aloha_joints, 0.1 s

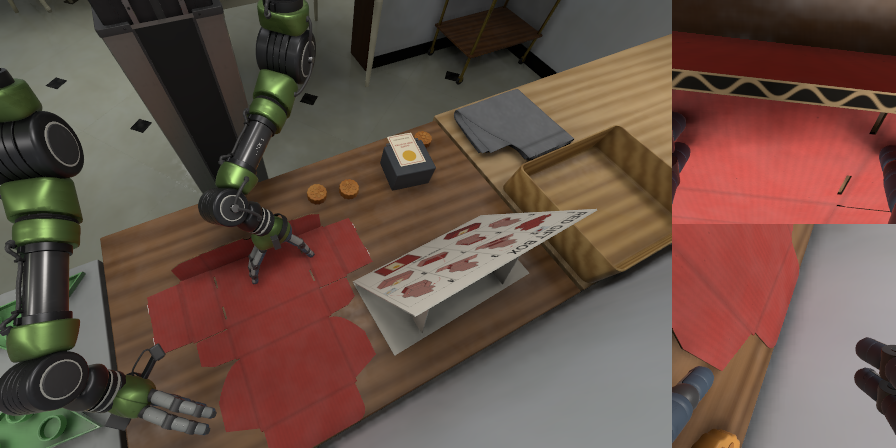R joints 12 13 64 24 -66 -70, 631 -180 96, 58 70 -42, 25 33 91, 99, tips 0 -59 145, 12 57 147, -12 57 147. L joints -44 -3 80 -38 -95 -35, 392 48 18, 31 -2 -95, -1 100 -3, 126, tips 0 77 145, 12 -75 146, -12 -74 147. Torso joints 761. Base. Camera 680 41 736, -41 22 -88, 41 91 3
[-0.776, -0.061, 1.402, -0.657, -1.664, -0.614, 1.00, 0.000, 0.077, 0.145, 0.012, -0.075, 0.146, -0.012, -0.074, 0.147, 0.203, 0.229, 1.120, 0.416, -1.149, -1.222, 0.79, 0.000, -0.059, 0.145, 0.012, 0.057, 0.147, -0.012, 0.057, 0.147, 0.761, 0.000, 0.000, 0.000]

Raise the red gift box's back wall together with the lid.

[-0.773, -0.047, 1.344, -0.654, -1.632, -0.596, 1.00, 0.000, 0.074, 0.145, 0.012, -0.074, 0.146, -0.012, -0.074, 0.147, 0.223, 0.313, 0.978, 0.455, -1.136, -1.304, 0.79, 0.000, -0.059, 0.146, 0.012, 0.057, 0.147, -0.012, 0.057, 0.147, 0.760, 0.000, 0.000, 0.000]
